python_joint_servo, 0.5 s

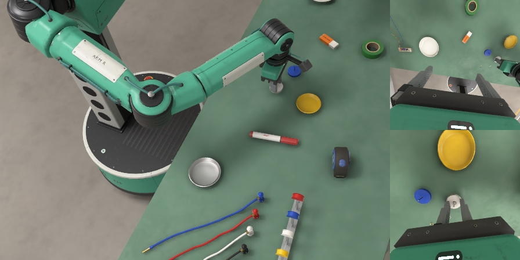R joints 75 14 -85 75 -104 88 -119, 650 -12 24, 0 0 -100, 0 -100 0, 25. L joints 82 39 -59 88 82 -116 46, 644 259 263, 0 0 -100, 0 -100 0, 110. Torso joints 640. Camera 948 -780 1149, -34 40 -85, 88 44 -15
right.servo_j([1.315, 0.243, -1.478, 1.318, -1.819, 1.538, -2.069])
right.gripper.move(0.025)
left.servo_j([1.437, 0.673, -1.033, 1.538, 1.437, -2.017, 0.807])
left.gripper.move(0.110)
torso.move(0.640)

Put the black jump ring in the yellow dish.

right.servo_j([1.309, 0.248, -1.478, 1.319, -1.820, 1.529, -2.080])
